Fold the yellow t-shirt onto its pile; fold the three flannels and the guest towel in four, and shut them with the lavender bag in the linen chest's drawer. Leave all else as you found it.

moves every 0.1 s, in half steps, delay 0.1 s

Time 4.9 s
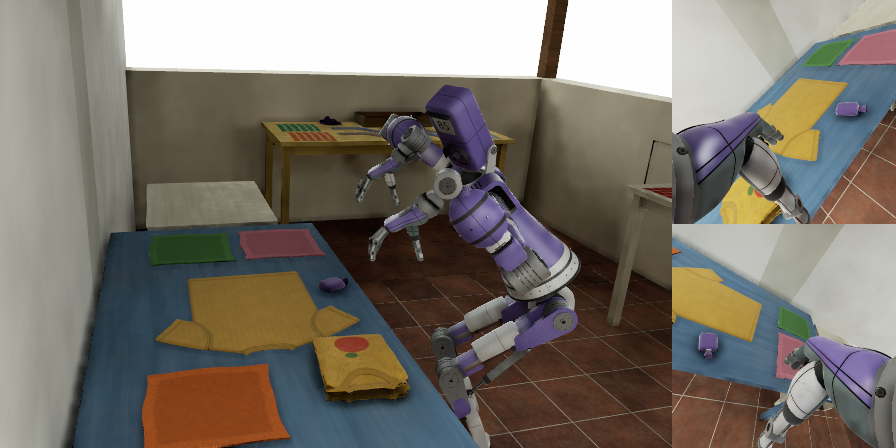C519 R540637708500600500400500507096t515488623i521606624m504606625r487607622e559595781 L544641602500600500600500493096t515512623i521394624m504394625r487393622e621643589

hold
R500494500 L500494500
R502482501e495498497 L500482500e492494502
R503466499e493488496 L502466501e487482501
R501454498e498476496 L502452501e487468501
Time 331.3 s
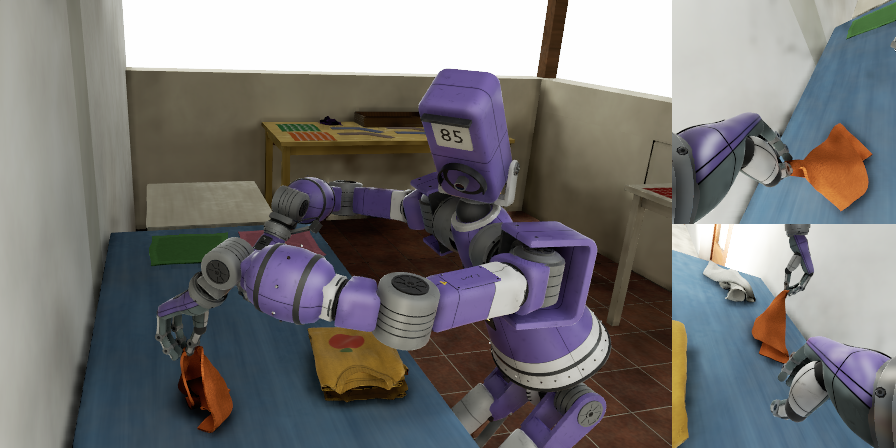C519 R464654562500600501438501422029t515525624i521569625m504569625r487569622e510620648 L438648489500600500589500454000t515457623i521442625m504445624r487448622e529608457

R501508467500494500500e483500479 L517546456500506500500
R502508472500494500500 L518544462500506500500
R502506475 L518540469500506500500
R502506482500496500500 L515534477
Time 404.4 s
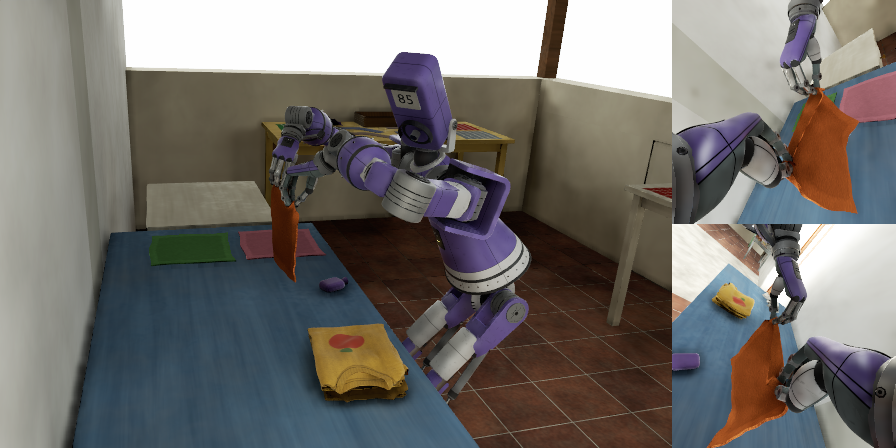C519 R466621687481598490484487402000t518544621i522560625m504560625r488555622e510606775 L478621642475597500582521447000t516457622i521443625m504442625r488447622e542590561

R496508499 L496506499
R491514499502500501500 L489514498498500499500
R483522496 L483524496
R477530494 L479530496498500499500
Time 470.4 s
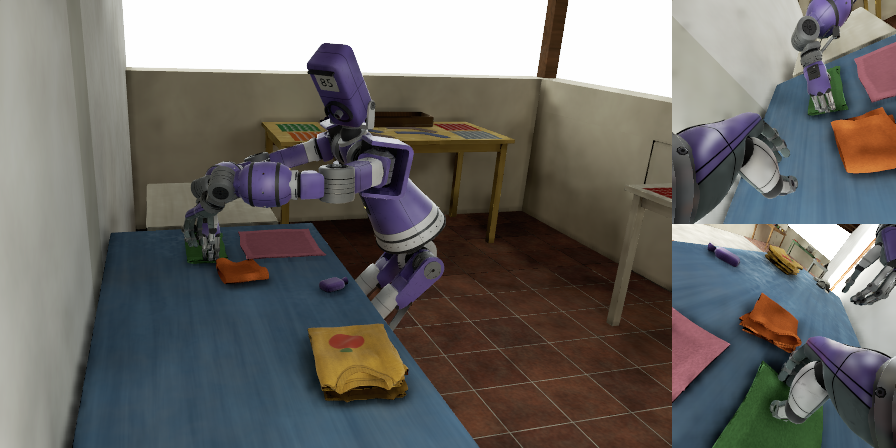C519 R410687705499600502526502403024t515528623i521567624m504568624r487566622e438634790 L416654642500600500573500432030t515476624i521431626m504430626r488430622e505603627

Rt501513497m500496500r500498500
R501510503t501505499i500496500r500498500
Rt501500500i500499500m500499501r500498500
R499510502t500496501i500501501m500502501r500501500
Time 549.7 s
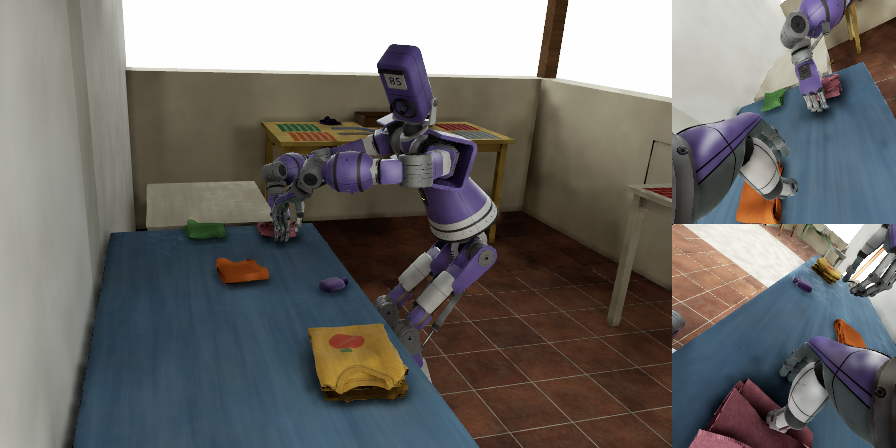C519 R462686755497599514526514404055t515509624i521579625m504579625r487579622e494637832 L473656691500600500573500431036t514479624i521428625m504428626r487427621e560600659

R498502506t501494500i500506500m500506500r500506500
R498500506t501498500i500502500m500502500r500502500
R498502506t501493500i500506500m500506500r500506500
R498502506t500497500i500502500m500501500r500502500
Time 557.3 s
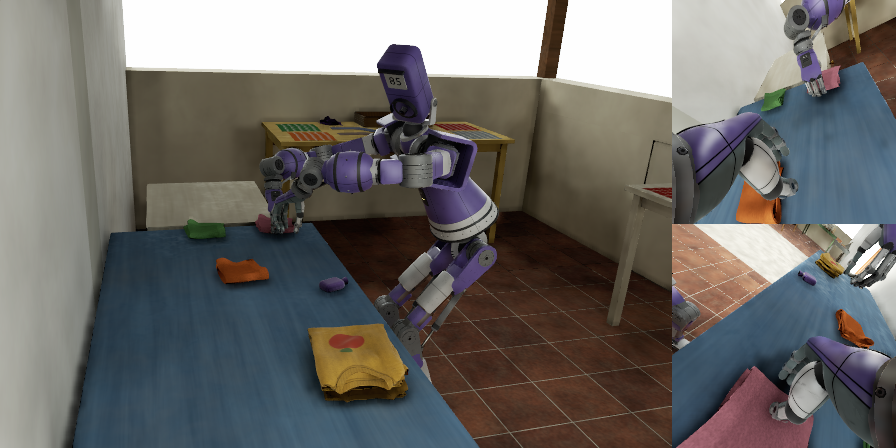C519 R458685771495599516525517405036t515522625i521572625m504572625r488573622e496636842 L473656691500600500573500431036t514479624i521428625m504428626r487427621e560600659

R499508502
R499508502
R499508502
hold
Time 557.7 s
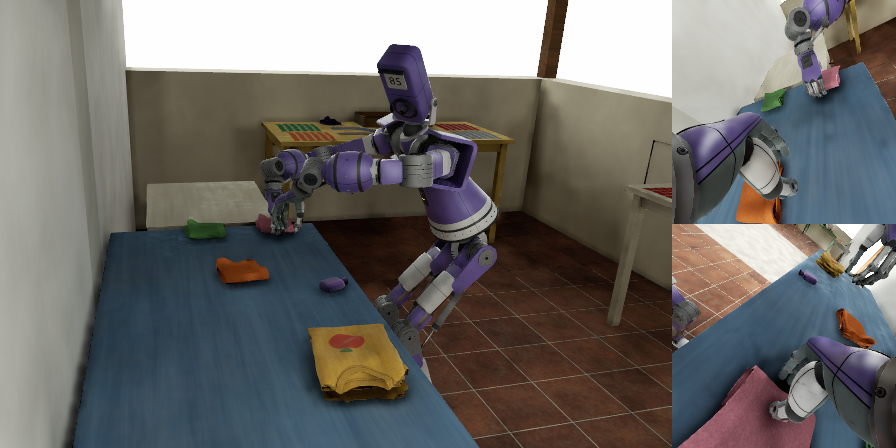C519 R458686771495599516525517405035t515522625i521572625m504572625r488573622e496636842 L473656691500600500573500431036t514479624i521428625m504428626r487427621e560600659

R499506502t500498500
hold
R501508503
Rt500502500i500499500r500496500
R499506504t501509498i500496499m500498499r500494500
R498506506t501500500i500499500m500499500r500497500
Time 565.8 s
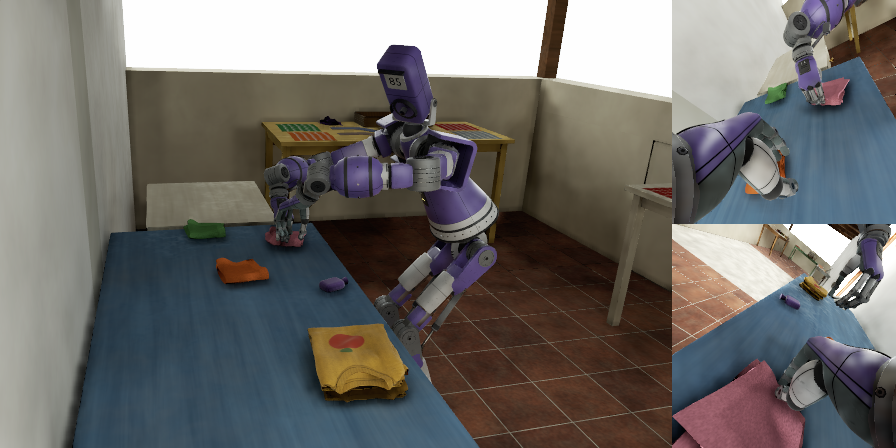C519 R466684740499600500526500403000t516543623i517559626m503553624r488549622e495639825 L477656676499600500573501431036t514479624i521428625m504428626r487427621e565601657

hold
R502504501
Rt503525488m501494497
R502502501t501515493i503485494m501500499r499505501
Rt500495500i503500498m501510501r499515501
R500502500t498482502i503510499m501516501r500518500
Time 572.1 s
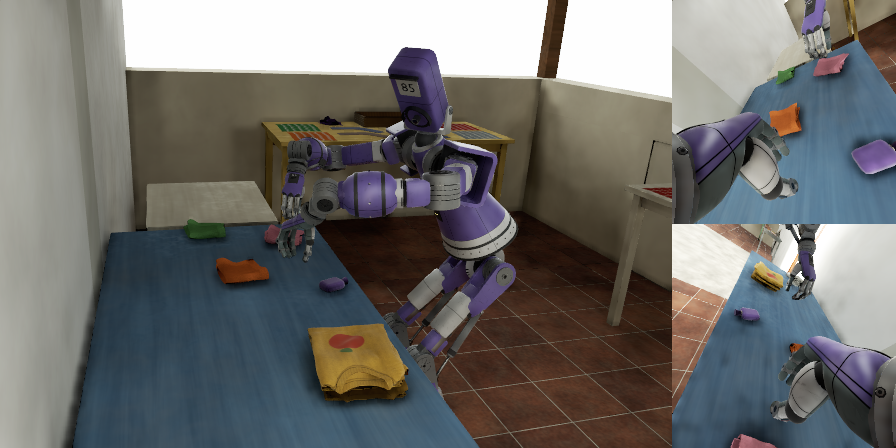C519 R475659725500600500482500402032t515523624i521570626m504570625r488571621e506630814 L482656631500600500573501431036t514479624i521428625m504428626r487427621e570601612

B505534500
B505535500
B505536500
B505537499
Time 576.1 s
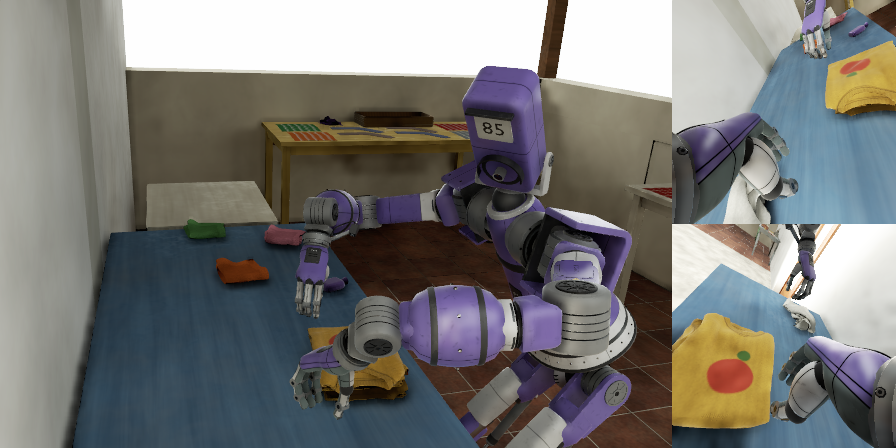C519 R495659558500600500482500402032t515523624i521570626m504570625r488571621e526630647 L501656464500600500573501431036t514479624i521428625m504428626r487427621e590601445

B505531500
B504530500
B504529500
B504527500
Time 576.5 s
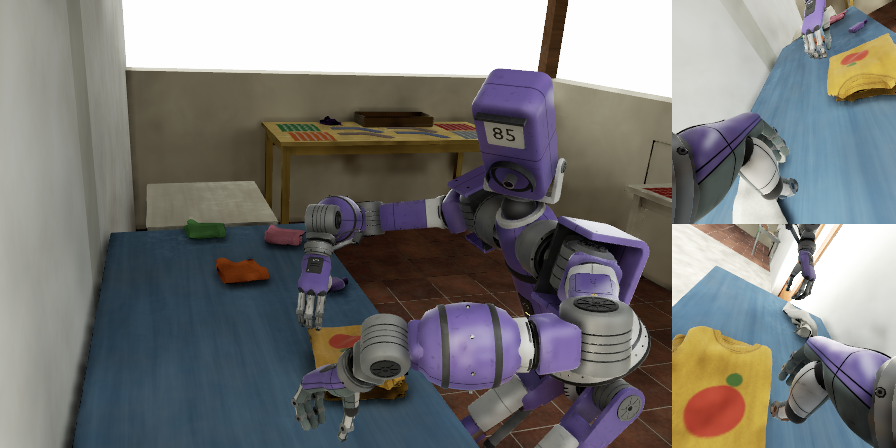C519 R496659547500600500482500402032t515523624i521570626m504570625r488571621e527630637 L502656453500600500573501431036t514479624i521428625m504428626r487427621e591601435

B504526500
B504526499
B503525499
B503523500
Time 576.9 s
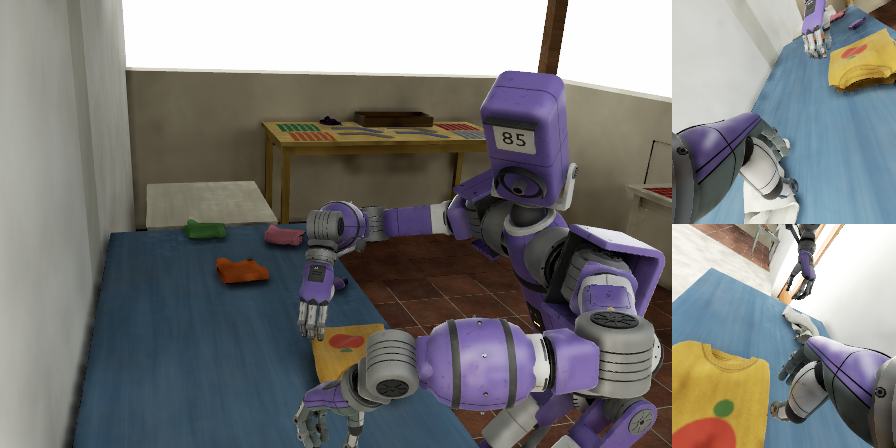C519 R497659534500600500482500402032t515523624i521570626m504570625r488571621e529630624 L504656440500600500572501431036t514479624i521428625m504428626r487427621e592601421

B503521501
B503520500
B503518500
B503517500
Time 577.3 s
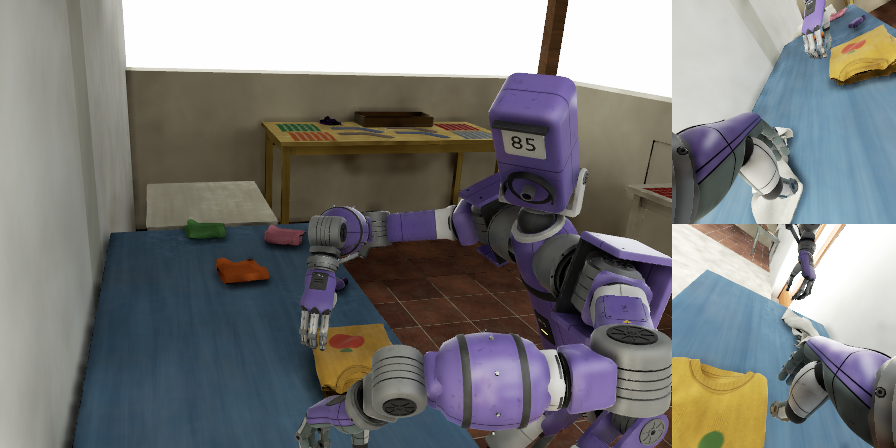C519 R498659527500600500482500402032t515523624i521570626m504570625r488571621e529630617 L505656433500600500572501431036t514479624i521428625m504428626r487427621e593601414

B502516500
B502515500
B502514500
B502512500
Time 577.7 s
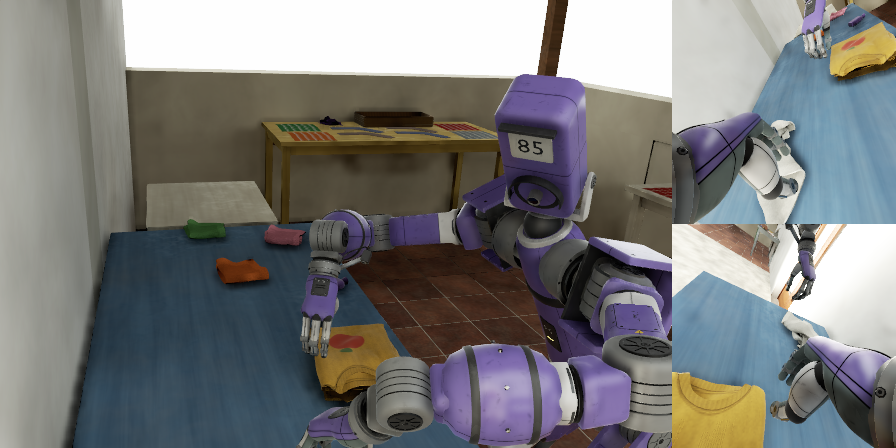C519 R499659520500600500482500402032t515523624i521570626m504570625r488571621e530630610 L505656426500600500573501431036t514479624i521428625m504428626r487427621e594601407

B501510500
B501509500
B501508500
B501506500
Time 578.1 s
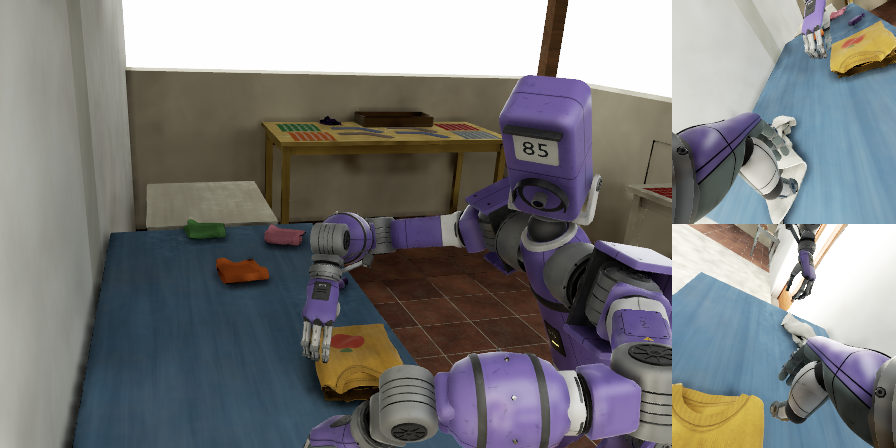C519 R500659515500600500482500402032t515523624i521570626m504570625r488571621e531630604 L506656421500600500573501431036t514479624i521428625m504428626r487427621e594601402

B501504500
B500503500
hold
hold
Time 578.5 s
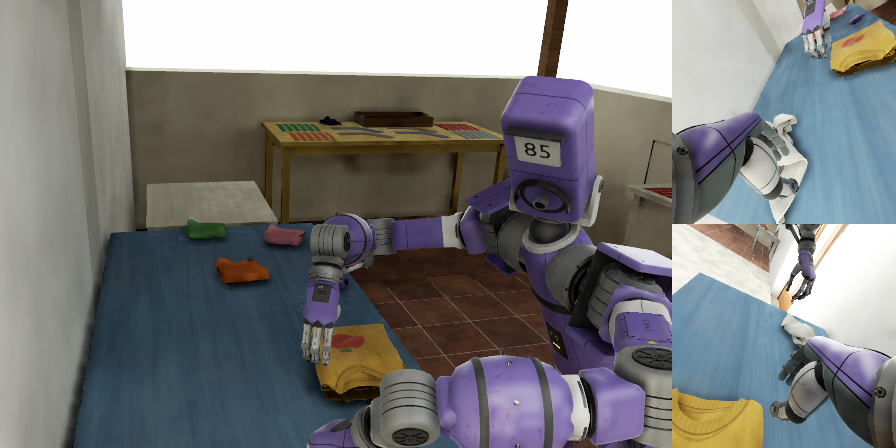C519 R500659514500600500482500402032t515523624i521570626m504570625r488571621e531630603 L506656420500600500573501431036t514479624i521428625m504428626r487427621e595601401

hold
hold
hold
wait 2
L501500503 B501501500
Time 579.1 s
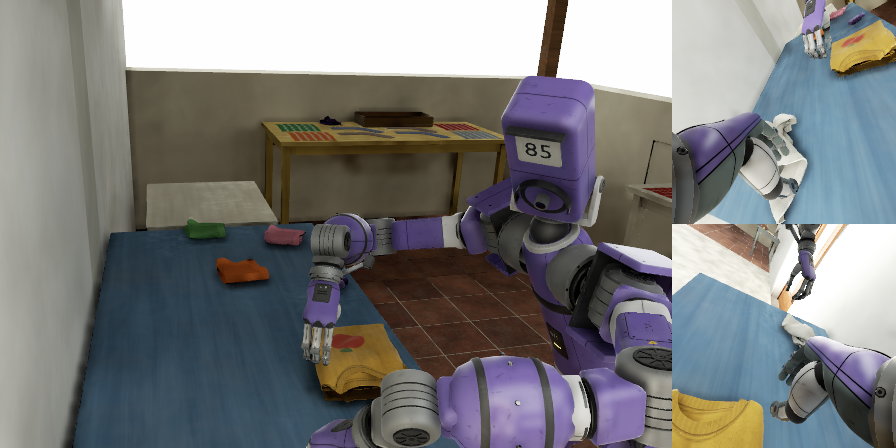C519 R500659514500600500482500402032t515523624i521570626m504570625r488571621e531630603 L506656420500600500573501431036t514479624i521428625m504428626r487427621e595601401

L504500505 B502501500
L507500507 B504502500
L509500508 B506503500
L511500512 B508505500
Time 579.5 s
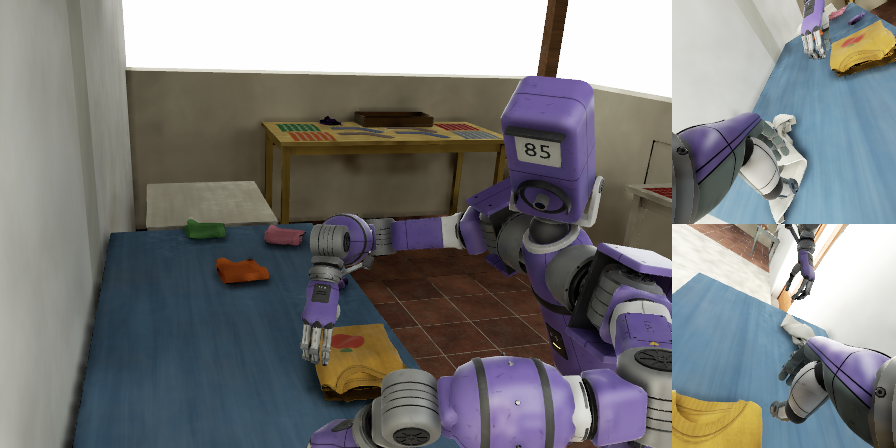C519 R499659513500600500482500402032t515523624i521570626m504570625r488571621e530630602 L506656421500600500572500431036t514479624i521428625m504428626r487427621e595601399

L512502515 B509506500
L515500517 B510506500
L518500519 B511507500
L519500522 B512507501
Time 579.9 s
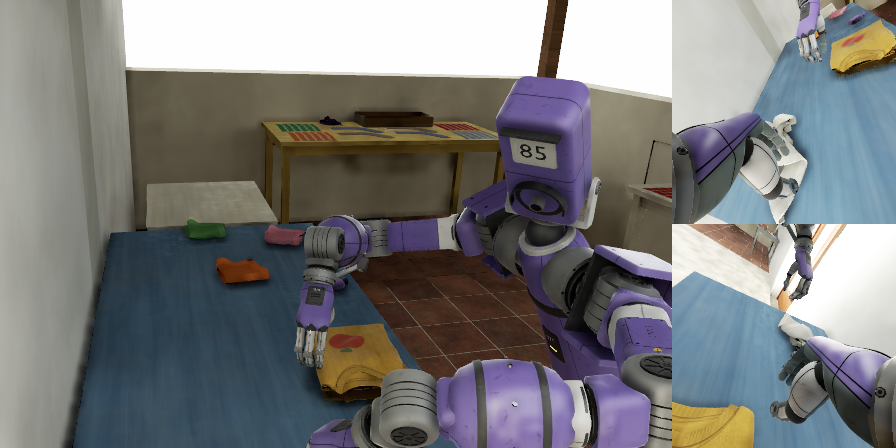C519 R496659510500600500482500402032t515523624i521570626m504570625r488571621e527630599 L506656420500600500573501431036t514479624i521428625m504428626r487427621e595601396

L519500522 B513508501
L519500522 B513508500
L521500523 B513509500
L523500527 B514509500
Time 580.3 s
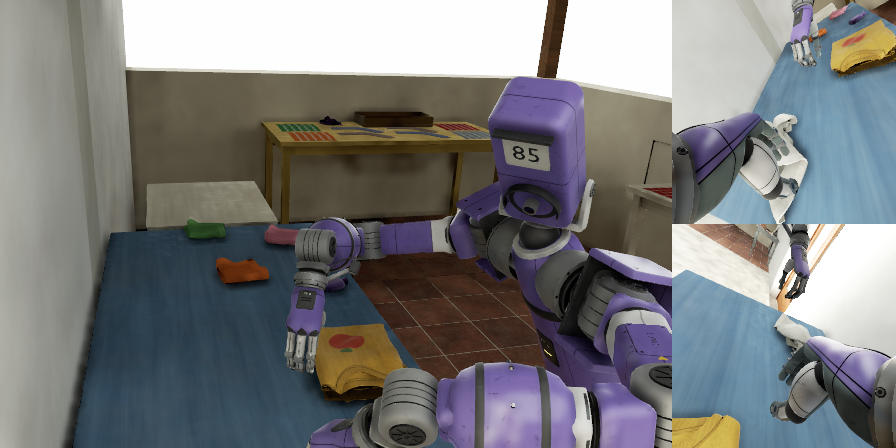C519 R492659506500600500482500402032t515523624i521570626m504570625r488571621e523630595 L506656420499600500573501431036t514479624i521428625m504428626r487427621e594601390

L522500524 B514509500
L521500523 B514508500
L521500523 B514508500
L522500524 B513508501
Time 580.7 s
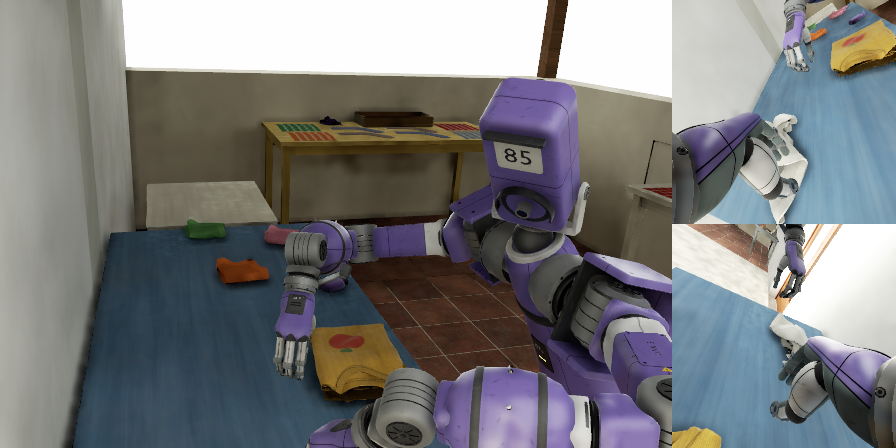C519 R487659500500600500482500402032t515523624i521570626m504570625r488571621e517630588 L506656420499600500573501431036t514479624i521428625m504428626r487427621e593602383

L519502522e513494499 B512508501
L519500522 B512507500
L515498517 B511506500
L513500516 B509506500
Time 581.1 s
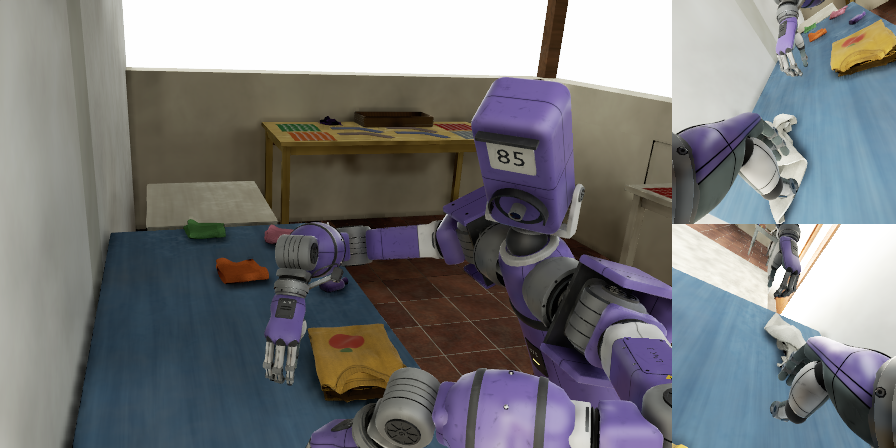C519 R483659495500600500482500402032t515523624i521570626m504570625r488571621e513630584 L506656420499600500573501431036t514479624i521428625m504428626r487427621e591601378

L512500515 B507505500
L512500511 B506504500
L509500508 B505503500
B504502500
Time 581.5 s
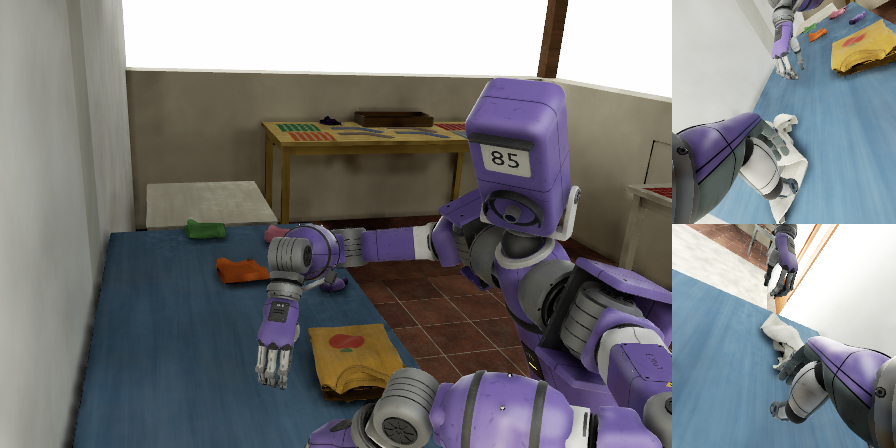C519 R480659493500600500482500402032t515523624i521570626m504570625r488571621e511630582 L506656420499600500573501431036t514479624i521428625m504428626r487427621e590601375

L501500503
L502500501
hold
hold
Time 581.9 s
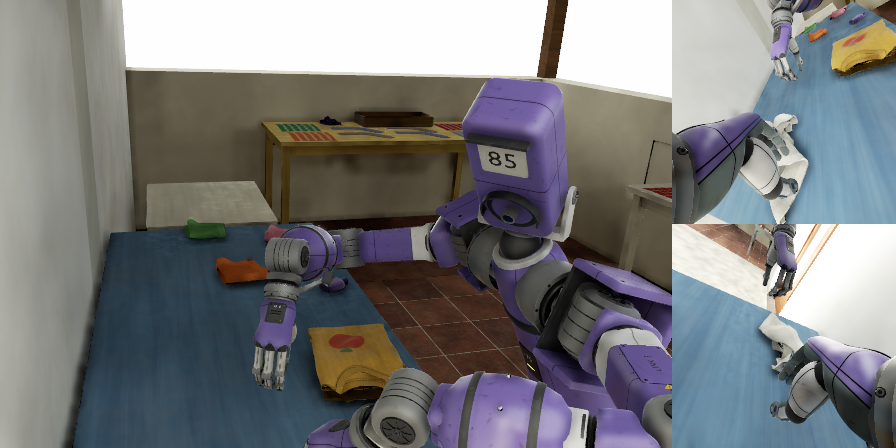C519 R479659492500600500482500402032t515523624i521570626m504570625r488571621e510630581 L506656420500600500573501431036t514479624i521428625m504428626r487427621e590601375

hold
L489502495500502500500t501498500i500501500m500501500r500501500
L481504489500504500500
L468508483500508500500
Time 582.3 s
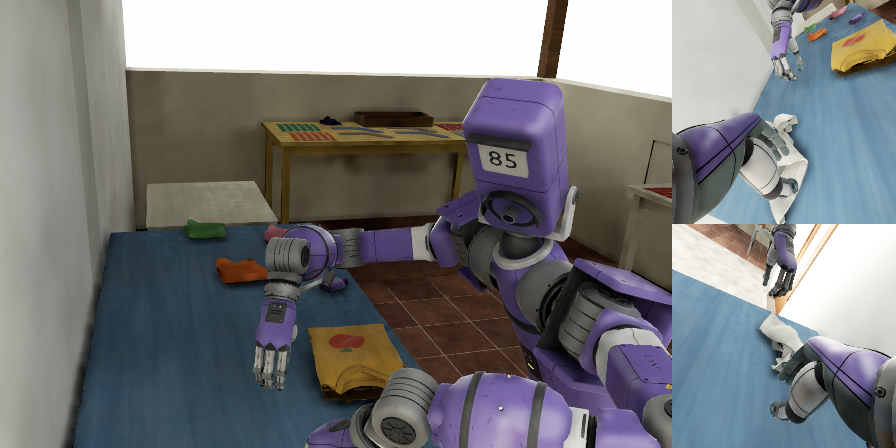C519 R479659492500600500482500402032t515523624i521570626m504570625r488571621e510630581 L504656420500600500572501431035t515478624i521429625m504428626r487428621e588601375

L457510478500510500500
L450512474500512500500
L445514471500514500500
L447512472500512500500
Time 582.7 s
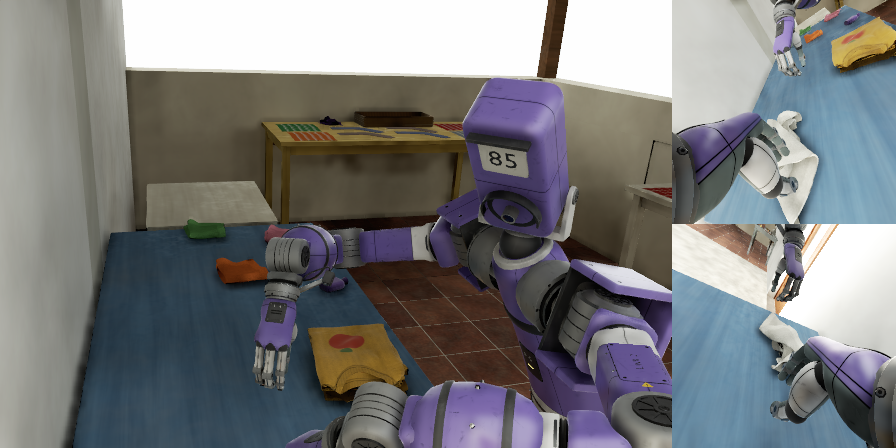C519 R479659492500600500482500402032t515523624i521570626m504570625r488571621e510630581 L495659415500600501566501425033t515477624i521429625m504429625r487428621e578602378

L453512476499510502500e451504516
L463508480499508502500e461498515
L474506485497506501500e471502512
L486502493
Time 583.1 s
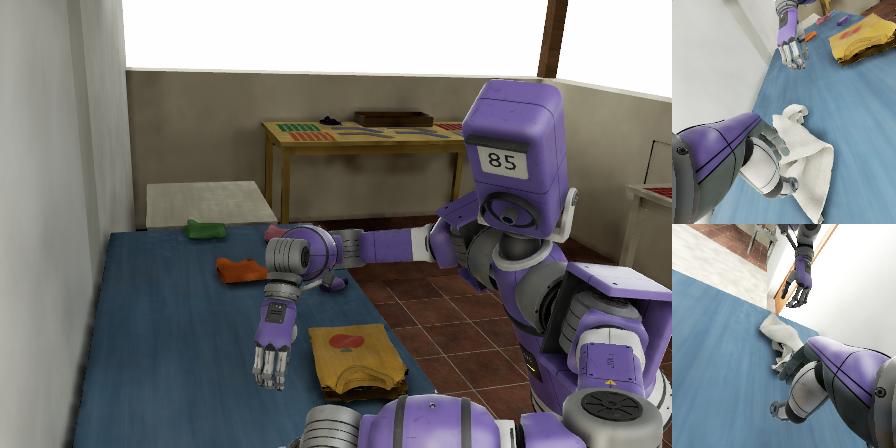C519 R479658492500600500482500402032t515523624i521570626m504570625r488571621e510629581 L486661410500600501561501421033t515477624i521429625m504429625r487428621e570603381

L497504498500502500500
hold
L502500501500500500500
hold
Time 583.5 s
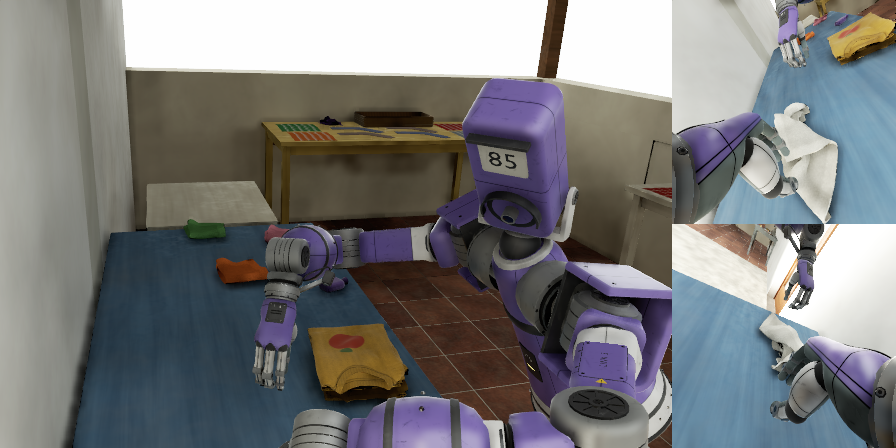C519 R479659492500600500482500402032t515523624i521570626m504570625r488571621e510630581 L485661410500600500560500420033t515477624i521429625m504429625r487428621e569604381

L500500500
Lr500502500
L496502499505502503500t500494499i500504499m500502499
L490504501510504507500t500499500i500502500m500502500
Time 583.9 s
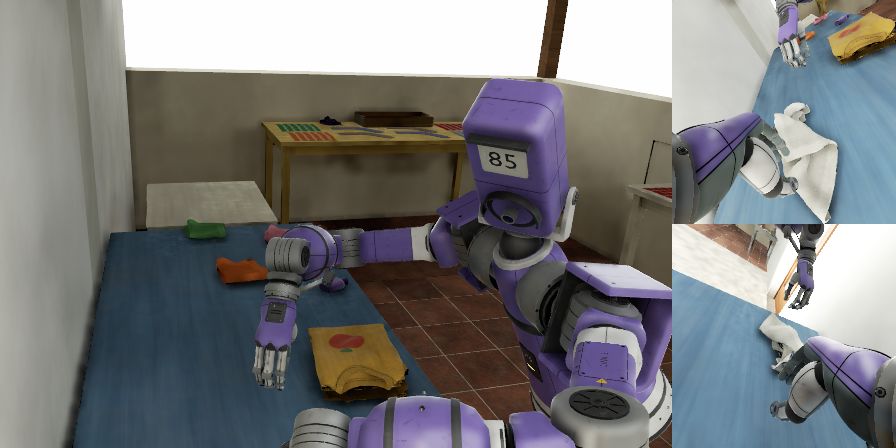C519 R479659492500600500482500402032t515523624i521570626m504570625r488571621e510630581 L484661410499600501559502420031t515476624i521430625m504429625r487430621e569604381

L484508502513506509500t500492498i500504499m500503499
L481512504516508513500t500502500i500499500m500500501
L478516504519508515500
L478520504522508514500i500498501m500499500
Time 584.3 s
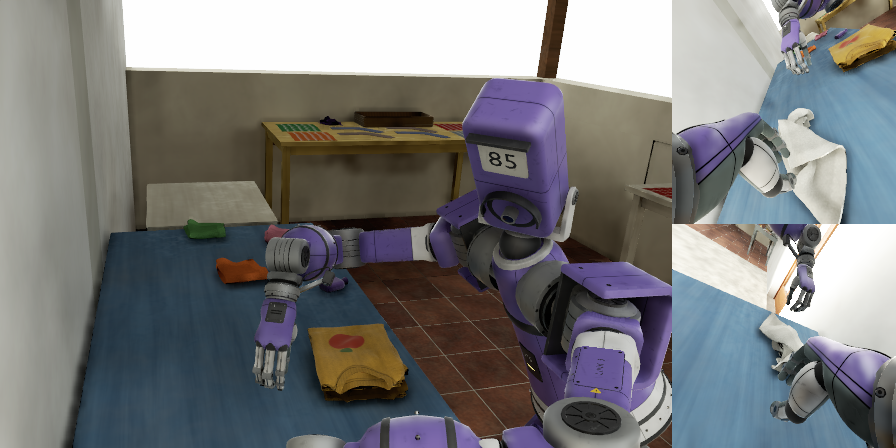C519 R479659492500600500482500402032t515523624i521570626m504570625r488571621e510630581 L480663411491599513554516418028t515474624i521431625m504431626r487430621e567610382

L479522506523508513500t500502501
L480526508520508513500
L480526508518508512500
L482526509517508511500e480546520
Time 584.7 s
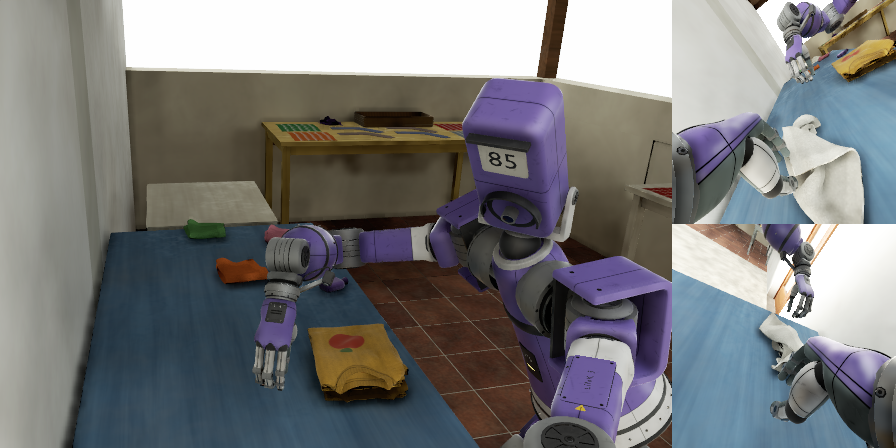C519 R479659492500600500482500402032t515523624i521570626m504570625r488571621e510630581 L476668413484595527548531418030t515476624i521431626m504430625r487430621e564616384

L483530511516506508500e480552523
L486532510513504506500e482548524
L488532511509504504500e482542524
L489532512508504506500e482538524
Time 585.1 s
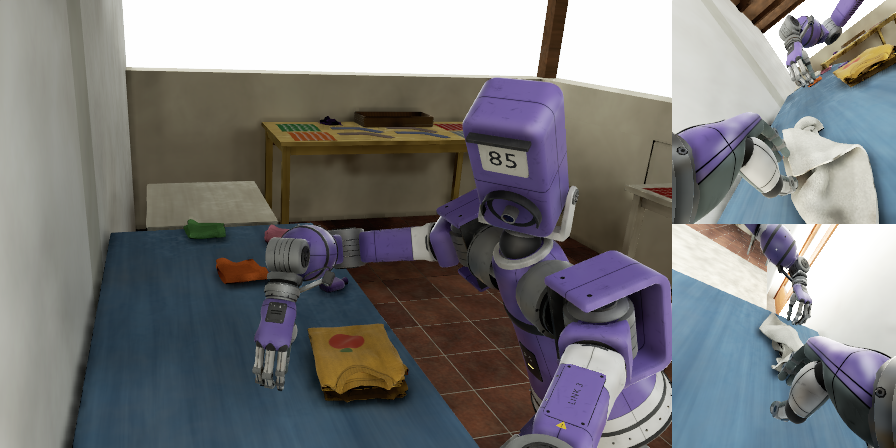C519 R479659492500600500482500402032t515523624i521570626m504570625r488571621e510630581 L472674416480590538542543420030t515476625i521431626m504430625r487430621e559628389

L493528510507502504500e488530518
L496518507e492520512
L498510503
L499504502500500500500
